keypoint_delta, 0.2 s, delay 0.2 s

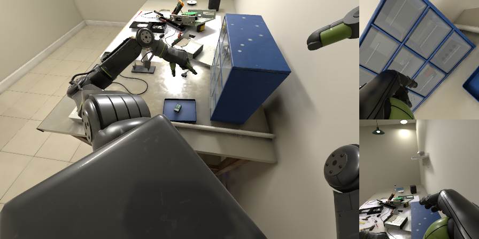R 164 29 166, -48 59 65, 52 -41 75, 96, tips 15 -12 123, 21 106 124, 4 106 125, -13 107 122, -28 104 102. L 24 386 504, 32 93 18, -94 28 21, 67, tips 15 9 124, 16 -103 125, 6 -44 74, -10 -40 66, -21 -39 60. Camera 1272, 0 85 52, 100 0 0

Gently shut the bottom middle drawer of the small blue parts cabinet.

done
